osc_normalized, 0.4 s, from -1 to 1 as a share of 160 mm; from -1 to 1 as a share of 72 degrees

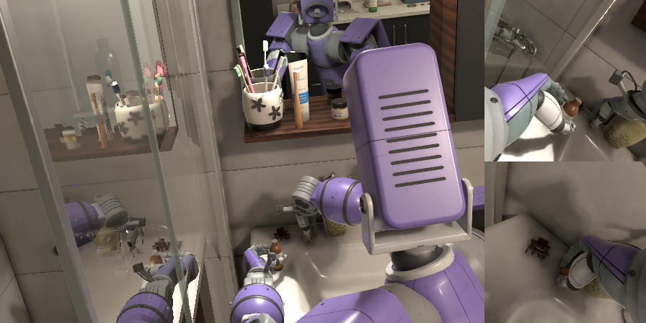R 687 -400 15, -5 -5 -100, 75 -66 0, 19, tips 15 32 123, 21 65 125, 4 67 125, -12 69 122. L 659 -237 53, 11 -94 -31, -99 -11 -4, 46, tips 15 -16 124, 21 -77 126, 4 -77 126, -12 -78 122. Camera -292 635 938, 69 -58 -42, -68 -72 -12

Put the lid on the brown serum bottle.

[0.002, -0.001, 0.003, 0.000, 0.000, 0.000, 0.59, -0.002, 0.043, -0.001, -0.002, -0.044, -0.002, -0.002, -0.045, 0.000, 0.000, -0.034, 0.000, 0.000, 0.000, 0.000, 0.000, 0.000, 0.000, 0.22, -0.001, -0.031, 0.000, 0.000, 0.030, 0.000, 0.000, 0.034, 0.000, 0.000, 0.027, 0.000]
